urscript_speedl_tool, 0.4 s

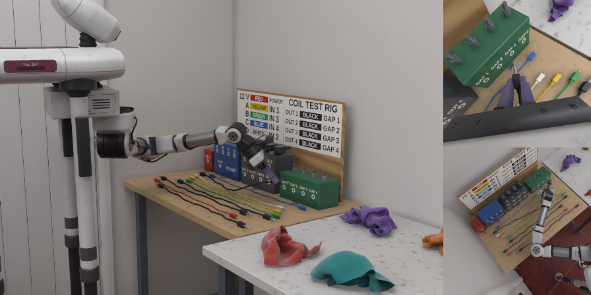R 195 520 2064, 64 77 -4, -7 0 -100, 15. Base. Camera 617, 0 19 98, 100 0 0

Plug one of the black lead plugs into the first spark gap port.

speedl(in_tool([-0.056, -0.059, -0.005, 0.48, 0.01, -0.55]), a=5)
rq_move(255)
set_base([0.000, 0.000, 0.000])
